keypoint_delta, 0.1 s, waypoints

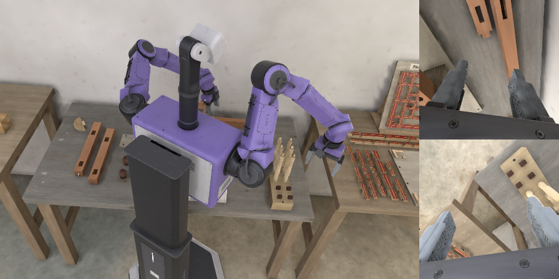R 492 946 865, 0 100 0, -85 0 53, 94. L 98 1112 1387, 28 95 10, 46 -23 86, 55. Base. Camera 1276, 5 69 72, 100 -7 0

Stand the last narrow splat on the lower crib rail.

R500500500 L434573566518497483571470463 B501500500
